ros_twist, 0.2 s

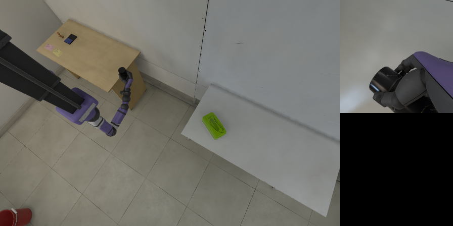R 135 -452 291, 80 -42 42, -54 -81 22, 54, tips 36 7 122, 21 78 123, 5 74 122, -7 29 63, -18 31 57. Base. Camera -729 -21 1440, 25 -25 -94, -85 -52 -8

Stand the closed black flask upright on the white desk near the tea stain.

twist: {linear: {x: -0.201, y: -0.007, z: 0.080}, angular: {x: 0.00, y: 0.00, z: -0.48}}
gripper: {position: 0.039}
thumb: {thumb_x: 0.000, thumb_y: 0.000, thumb_z: 0.000}
index: {index_x: 0.000, index_y: 0.000, index_z: 0.000}
middle: {middle_x: 0.000, middle_y: 0.000, middle_z: 0.000}
ring: {ring_x: 0.000, ring_y: 0.000, ring_z: 0.000}
little: {little_x: 0.000, little_y: 0.000, little_z: 0.000}
cmd_vel: {linear: {x: 0.000, y: 0.000}, angular: {z: 0.00}}
